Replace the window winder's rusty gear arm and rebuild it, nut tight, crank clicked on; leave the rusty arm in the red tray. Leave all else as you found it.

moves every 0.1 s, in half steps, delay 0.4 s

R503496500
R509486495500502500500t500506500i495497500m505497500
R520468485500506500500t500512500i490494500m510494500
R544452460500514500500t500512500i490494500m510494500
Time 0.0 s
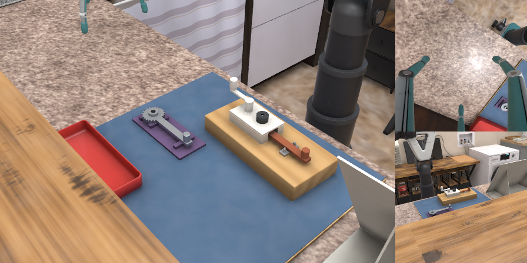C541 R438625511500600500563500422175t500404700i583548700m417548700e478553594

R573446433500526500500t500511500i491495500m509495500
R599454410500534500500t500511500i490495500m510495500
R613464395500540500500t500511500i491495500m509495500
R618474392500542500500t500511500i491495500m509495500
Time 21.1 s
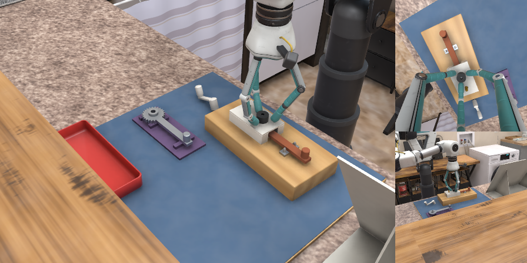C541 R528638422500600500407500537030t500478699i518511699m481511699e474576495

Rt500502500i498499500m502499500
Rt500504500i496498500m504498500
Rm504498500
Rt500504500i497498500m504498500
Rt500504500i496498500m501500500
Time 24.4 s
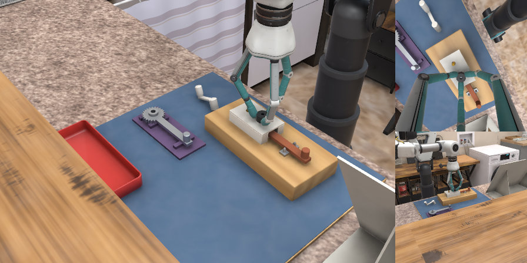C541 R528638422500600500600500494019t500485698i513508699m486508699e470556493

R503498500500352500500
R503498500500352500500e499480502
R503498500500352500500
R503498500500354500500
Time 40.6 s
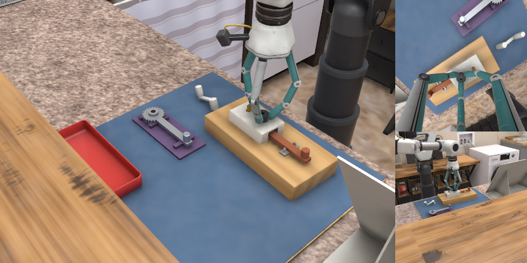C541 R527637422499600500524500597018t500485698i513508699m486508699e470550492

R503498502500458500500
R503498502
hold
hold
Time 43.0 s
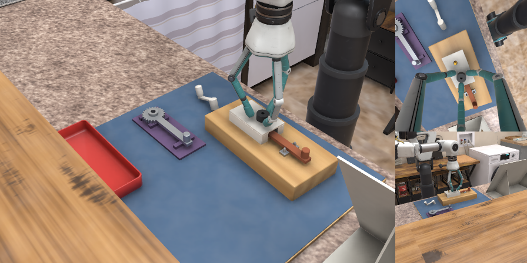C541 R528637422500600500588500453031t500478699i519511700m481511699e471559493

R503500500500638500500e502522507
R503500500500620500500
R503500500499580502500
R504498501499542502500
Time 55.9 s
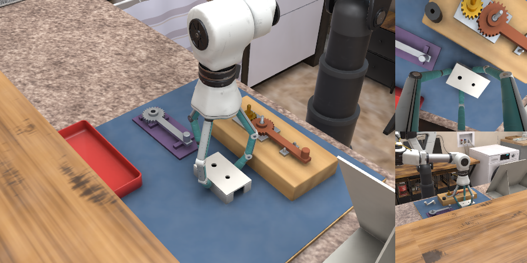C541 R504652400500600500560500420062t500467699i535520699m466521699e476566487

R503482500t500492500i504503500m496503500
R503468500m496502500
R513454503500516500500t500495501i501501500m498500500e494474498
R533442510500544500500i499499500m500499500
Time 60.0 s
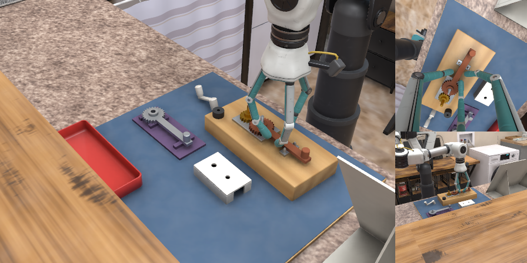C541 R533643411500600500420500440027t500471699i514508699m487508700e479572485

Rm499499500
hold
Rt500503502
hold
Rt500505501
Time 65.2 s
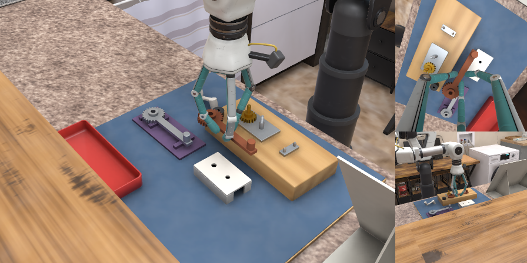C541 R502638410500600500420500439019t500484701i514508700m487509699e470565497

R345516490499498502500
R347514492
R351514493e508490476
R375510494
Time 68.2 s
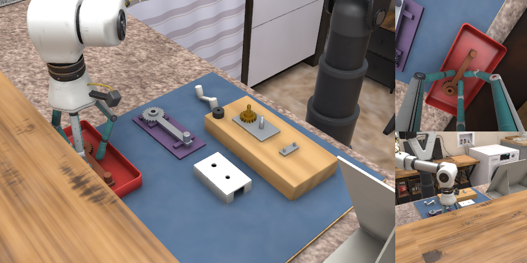C541 R442653407499600500422500437025t500473700i513507699m487506699e472566493

R503496500
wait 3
R501494498
R500490497
R500476497t500501500
R506464502t500502499
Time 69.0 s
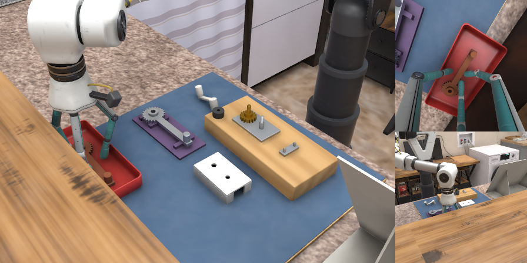C541 R442653406499600500422500437029t500468701i513507699m487508700e473566493

R530450521
R559446541e465482564
R594454568500498500500e456484595
R620464586t500501500e459492608
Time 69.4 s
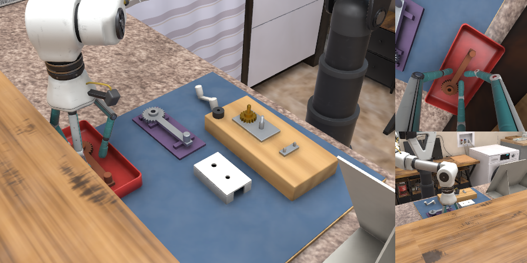C541 R442650406499600500422500437028t500469700i514507699m487508700e472565493

R634480598501496498500e467502607
R636490599501496498500e476508596
R616504583e486512573
R590514563
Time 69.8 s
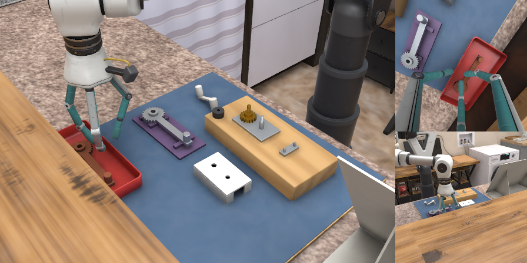C541 R454643415498600500423499437028t500471700i514507699m487508700e466562507

R553512536
hold
R510500503
hold
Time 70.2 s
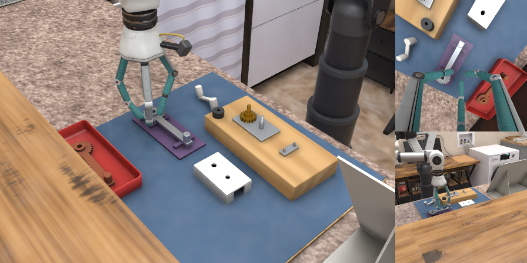C541 R474643430498600499424498435027t500471700i514507699m487508700e462564521

hold
hold
R504512501
R506526499
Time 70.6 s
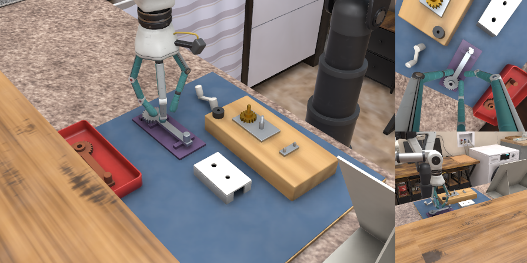C541 R477644432499600500424499435027t500471700i514507699m487508700e462565522

R506540499
R504542498498500499500
R504532501
R506520505
R506508505
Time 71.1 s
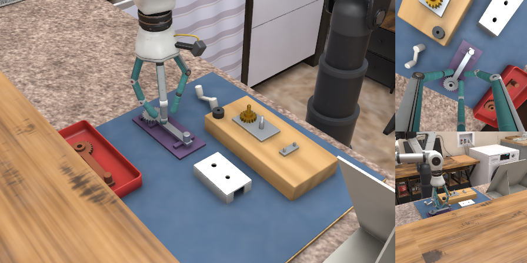C541 R477646432499600500424500435027t500471700i514507699m487508700e463567522

hold
hold
Ri499500500
hold
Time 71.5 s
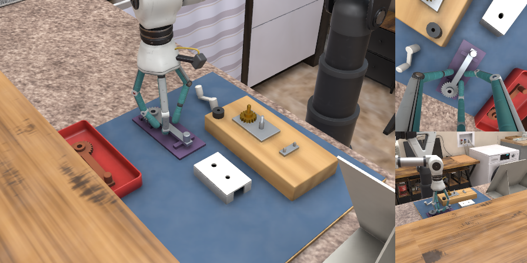C541 R478652432500600500424500435027t500471700i514507699m487508700e463569522

hold
Rt500503502
hold
Rt500505501
Rt500508499
Rt500508499
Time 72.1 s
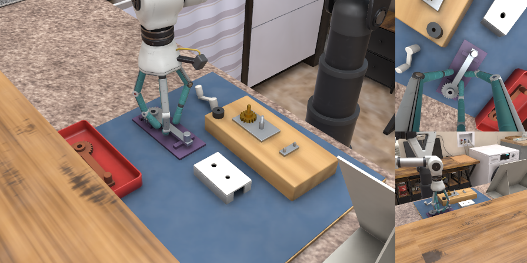C541 R478652432500600499424500435027t500472700i513508699m487508700e463569523

Rt500508499
Rt500507500
Rt500507499i501499500m500499500
Rt500508499i501498500m500497500
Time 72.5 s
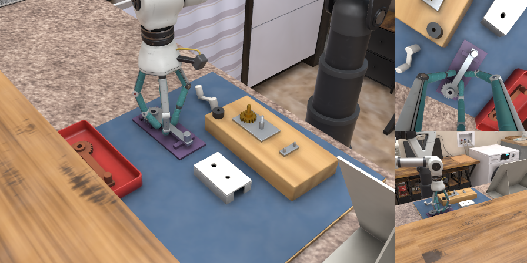C541 R478652432500600499424500435021t500481701i513508699m487508700e463569523

Rt500510497i501496500m500496499
Rt500511497i501495500m500494499
Rt500511496i501494499m501493498
Rt500511496i500492498m501491498
hold
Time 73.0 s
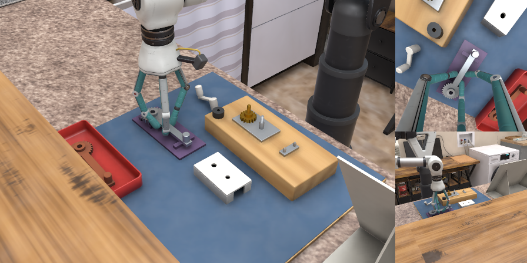C541 R478652432500600499424500435020t500485701i514509700m486509700e463569523

R503490500
R503476500
R521460493
R551444484
R593438469502502501500e503478454
R629438456e512482426
R652446446502504501500e522488403
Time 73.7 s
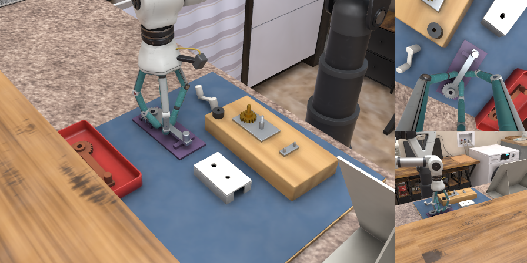C541 R478650432500600499424500436019t500484701i514509699m486508699e463568523

R664454443500504500500e531494395
R668462441501506498500
R668466441
R652476446501506498500
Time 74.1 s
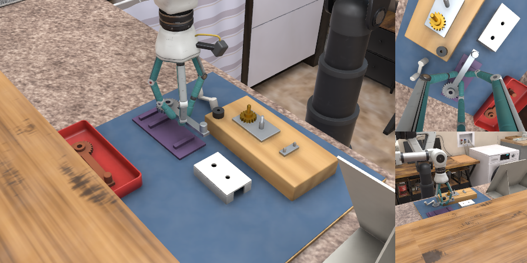C541 R493641427500600500423499436019t500484701i513508699m486508699e465565511

R624488458
R585498472498504499500
R547500486
hold
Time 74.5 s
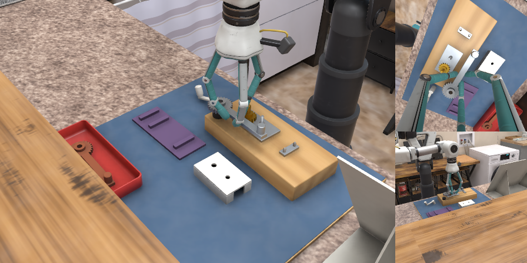C541 R521635417500600500421500438019t500484701i513508699m486508699e473566491

hold
hold
hold
R503498500500498500500
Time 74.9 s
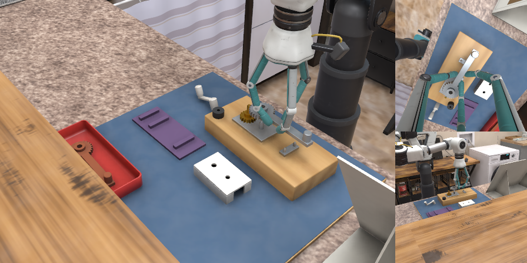C541 R534635412500600500420500440019t500484701i514508699m486508699e478567484

R503500500
R503504500
R503508500
R503512500
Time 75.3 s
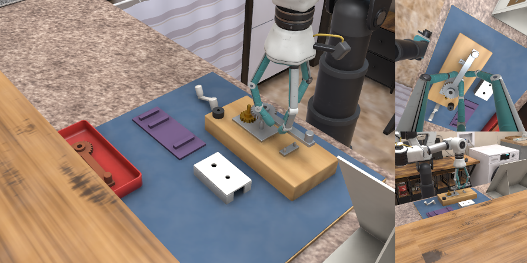C541 R534635412500600500420500440019t500484701i513508699m486508699e478567485

R503512500
R503512500
R503510500
R503510500
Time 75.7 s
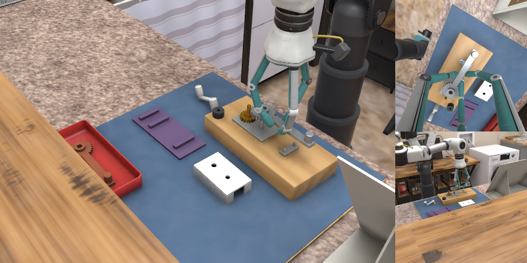C541 R534636412500600500420500439019t500484701i513508699m486508699e478568485

R503512500500500503500
R503512500
R503512500
R503510500
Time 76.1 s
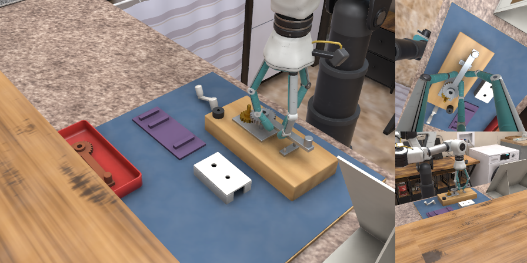C541 R534638412500600500420500439019t500484701i513508699m486508699e478569485

R503510500
R503510500
R503512500
R504512501
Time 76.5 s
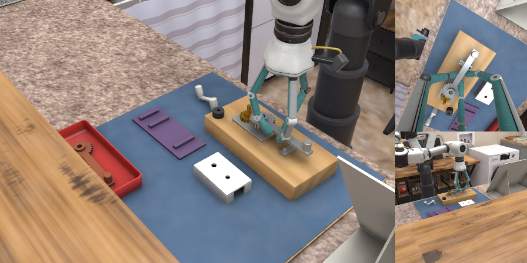C541 R534641412499600500420499439019t500484701i513508699m486508699e479570485

R504512501
hold
R503502500
hold
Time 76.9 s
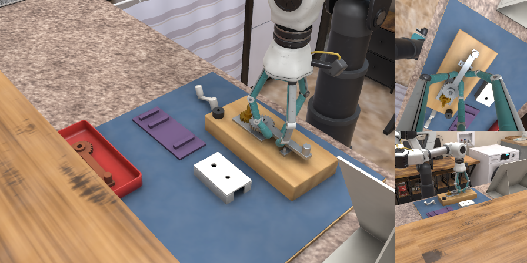C541 R534643412499600500420499439019t500484701i513508699m486508699e479571485

hold
Rt500496499i500500501m501500500
Ri500501500m500501500
Rt500497499i500500499m500499500
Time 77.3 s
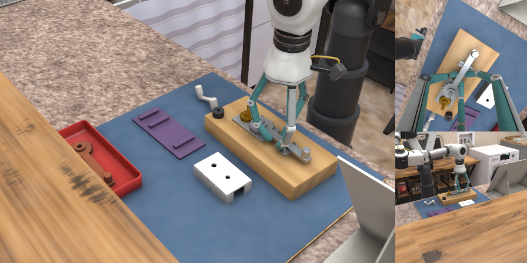C541 R534644412499600500420499439019t500484701i514508699m486508699e479572485

Rt500495499
Rt500493500i500499500m500499500
Rt500491501m500499500
Rt500492501
Rm500498500
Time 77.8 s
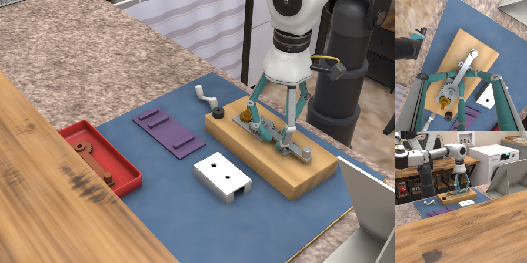C541 R534644412499600500420499439023t500479699i513509699m486509699e479572485

hold
hold
R501496498t500506499i509504500m490505500
R500492497t500500499i514507500m483509499
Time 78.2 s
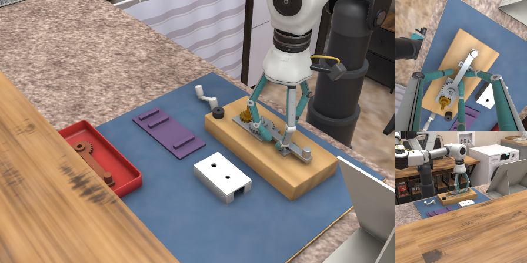C541 R534644412499600500420499439030t500468700i514508699m486508700e479572485

R500478497t500493499i517509500m476513499
R497464498500496500500t500486500i521512501m472515500
R486446492500474500500t500484500i525513500m484509500
R468440485500446500500i512507500m495503501e483448502
R447458477500414500500i503501500
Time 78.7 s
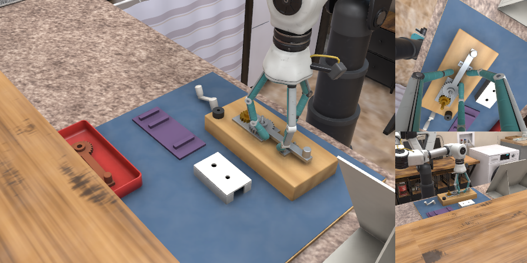C541 R534643412499600500420499439050t500468699i524515699m471517699e479571485

R429486470500390500500i497498500m502499500
R420516466502376501500
R417532463502368501500m501500500
R419546464502368501500
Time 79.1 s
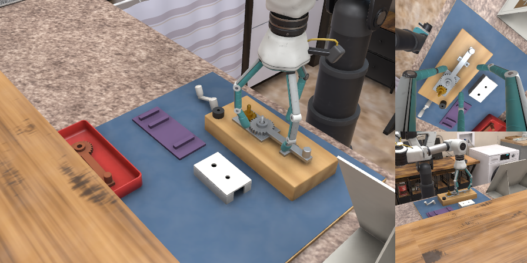C541 R529634410499600499438499421087t500452699i545526699m457525699e477564485

R422550464500372500500e498496503
R434546471500390500500
R449536478499414502500
R471522488499448502500
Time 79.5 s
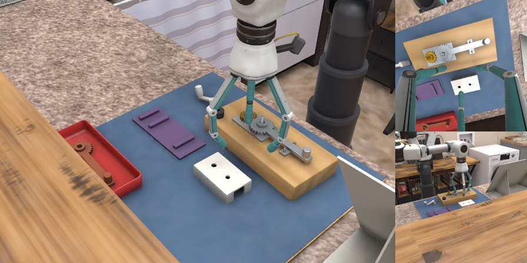C541 R515639404500600500507500400085t500452699i543524699m458525699e475562486

hold
R498502499499492502500
hold
hold
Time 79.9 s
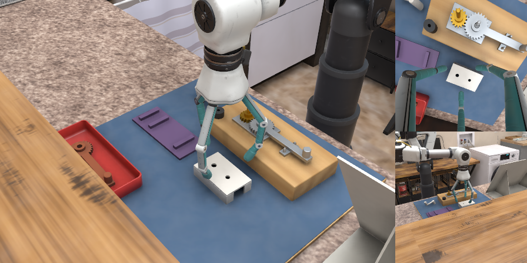C541 R505646400500600500557500418085t500452699i543524699m458525699e476562486

hold
R504508498
R504518498
R504530498
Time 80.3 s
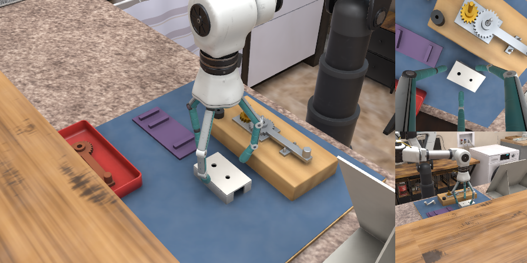C541 R504646400500600500560500420085t500452699i543524699m458525699e475562486

R504532498
R503524500
R503512500
hold
hold
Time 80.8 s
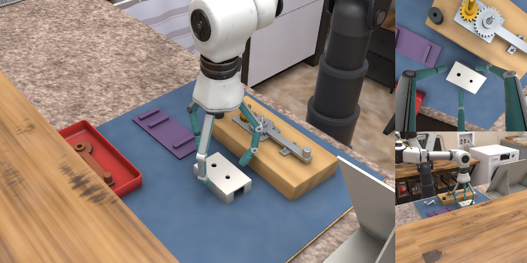C541 R505650399500600500560500420085t500452699i543524699m458525699e476564486

hold
Rt500503500i497499500m502498500
Rt500505500i495498500m504497500
Rt500505500i496498500m504497500
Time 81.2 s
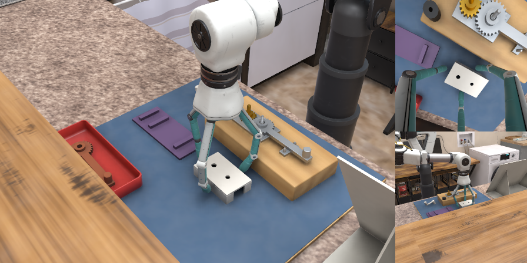C541 R505652399500600500560500420085t500452699i543524699m458525699e476565486

Rt500505500i496497500m504498500
Rt500505500i496497500m504498500
Rt500505500i496498500m504498500
Rt500505500i496498500m504498500
Rt500505500i500501500m501500500
